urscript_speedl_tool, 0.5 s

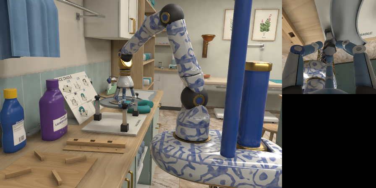R -77 291 1159, 0 100 0, 78 0 62, 36, tips 0 -26 146, 24 14 147, -21 14 146. Base. Camera 452, 0 20 98, 100 -2 0

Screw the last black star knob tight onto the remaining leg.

speedl(in_tool([0.000, -0.001, 0.000, 0.00, 0.01, -2.09]), a=5)
rq_move(185)
set_thumb([0.000, -0.003, 0.002])
set_index([0.000, 0.000, 0.000])
set_middle([-0.003, -0.001, 0.002])
set_base([0.000, 0.000, 0.000])
